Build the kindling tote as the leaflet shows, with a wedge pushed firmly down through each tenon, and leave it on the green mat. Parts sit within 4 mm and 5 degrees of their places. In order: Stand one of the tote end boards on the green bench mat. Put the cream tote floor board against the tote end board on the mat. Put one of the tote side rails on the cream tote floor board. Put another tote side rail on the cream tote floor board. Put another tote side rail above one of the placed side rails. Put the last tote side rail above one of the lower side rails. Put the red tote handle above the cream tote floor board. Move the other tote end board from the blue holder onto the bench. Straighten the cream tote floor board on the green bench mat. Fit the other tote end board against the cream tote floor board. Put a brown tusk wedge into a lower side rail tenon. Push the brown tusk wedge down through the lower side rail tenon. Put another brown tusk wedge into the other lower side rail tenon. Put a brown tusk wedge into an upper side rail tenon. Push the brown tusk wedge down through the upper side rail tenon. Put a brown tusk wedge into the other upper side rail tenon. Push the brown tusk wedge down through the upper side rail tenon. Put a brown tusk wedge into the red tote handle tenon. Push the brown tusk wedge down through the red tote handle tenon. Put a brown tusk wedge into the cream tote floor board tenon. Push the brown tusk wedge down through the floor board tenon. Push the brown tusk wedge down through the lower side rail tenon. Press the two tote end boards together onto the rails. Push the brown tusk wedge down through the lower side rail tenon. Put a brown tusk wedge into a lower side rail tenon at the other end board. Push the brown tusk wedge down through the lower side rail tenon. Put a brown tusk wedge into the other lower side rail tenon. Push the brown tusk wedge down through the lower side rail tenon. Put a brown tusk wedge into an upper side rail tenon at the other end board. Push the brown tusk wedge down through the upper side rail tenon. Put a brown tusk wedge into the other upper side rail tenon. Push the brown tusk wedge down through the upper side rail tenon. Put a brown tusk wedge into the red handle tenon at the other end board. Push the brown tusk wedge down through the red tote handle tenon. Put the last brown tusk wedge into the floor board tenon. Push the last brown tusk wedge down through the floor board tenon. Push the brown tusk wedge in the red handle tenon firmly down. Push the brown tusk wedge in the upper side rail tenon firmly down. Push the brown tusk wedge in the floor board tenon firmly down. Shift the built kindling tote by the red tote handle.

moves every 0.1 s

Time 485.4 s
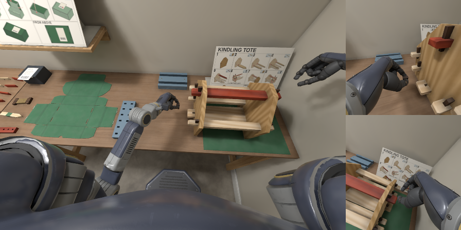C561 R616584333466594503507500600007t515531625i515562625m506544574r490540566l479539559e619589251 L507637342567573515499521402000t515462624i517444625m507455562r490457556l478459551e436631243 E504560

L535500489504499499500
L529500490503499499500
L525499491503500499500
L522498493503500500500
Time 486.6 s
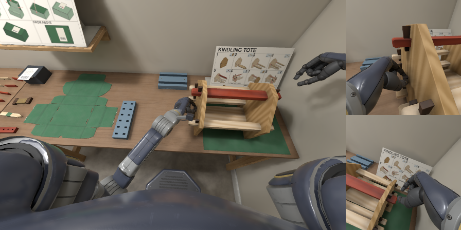C561 R616584333466594503507500600007t515531625i515562625m506544574r490540566l479539559e619589251 L527637337567571521500529404000t515462624i517444625m507455562r490457556l478459551e443631243 E504560

hold
L498500500
hold
hold
hold
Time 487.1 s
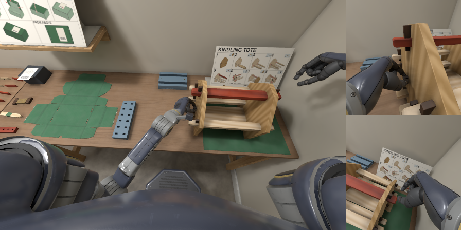C561 R616584333466594503507500600007t515531625i515562625m506544574r490540566l479539559e619589251 L527637337567571521500529404000t515462624i517444625m507455562r490457556l478459551e443631243 E504560

L499505498499499500500
L499510497499499501500
L499509497
L499505498
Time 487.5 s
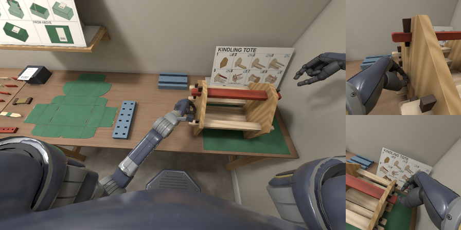C561 R616584333466594503507500600007t515531625i515562625m506544574r490540566l479539559e619589251 L527640336566572521501527404000t515462624i517444625m507455562r490457556l478459551e442631243 E504560

L499502497
L499501495
L499500495
L499500495
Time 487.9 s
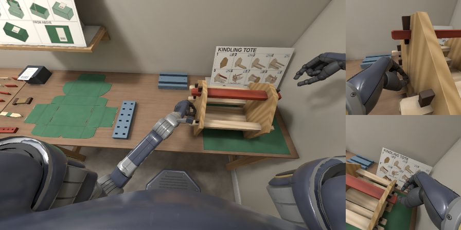C561 R616584333466594503507500600007t515531625i515562625m506544574r490540566l479539559e619589251 L527641335566572521501528404000t515462624i517444625m507455562r490457556l478459551e439631244 E504560

hold
L499501499499500501500
L499501505493499502500
L499501509487499502500
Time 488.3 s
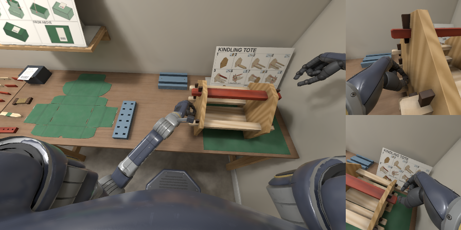C561 R616584333466594503507500600007t515531625i515562625m506544574r490540566l479539559e619589251 L527642336565574518501523403000t515462624i517444625m507455562r490457556l478459551e444631243 E504560

L501502509485500503500
L501503508486501503500
L499504507490501501500e541492502
L498506504494500499500e524494501
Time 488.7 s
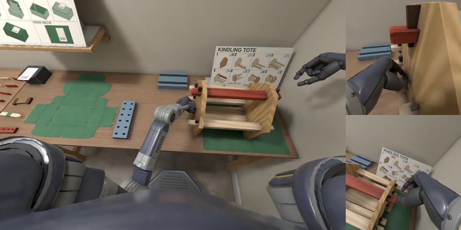C561 R616584333466594503507500600007t515531625i515562625m506544574r490540566l479539559e618589251 L527644339563578502500503400000t515462624i517444625m507455562r490457556l478459551e466629242 E504560

L499506501497500498500
L498506500499500498500
L498503499
hold
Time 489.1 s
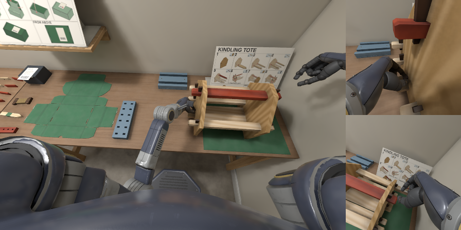C561 R616584333466594503507500600007t515531625i515562625m506544574r490540566l479539559e619589251 L527646339565576500500500400000t515462624i517444625m507455562r490457556l478459551e468628242 E504560

hold
hold
hold
hold
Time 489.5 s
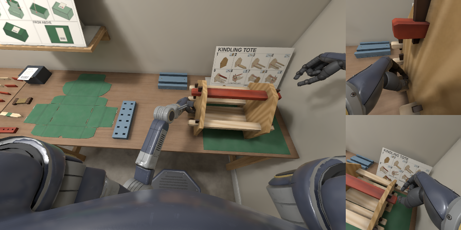C561 R616584333466594503507500600007t515531625i515562625m506544574r490540566l479539559e619589251 L527646339565576500500500400000t515462624i517444625m507455562r490457556l478459551e468628242 E504560

hold
Lt503490496
hold
hold
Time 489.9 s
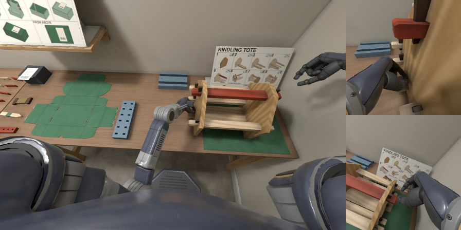C561 R616584333466594503507500600007t515531625i515562625m506544574r490540566l479539559e619589251 L527646339565576500500500400000t516462624i517444625m507455562r490457556l478459551e468628242 E504560

hold
Lt501494498i500506498
Lt500499500i500501500
Lt500501500i500499500
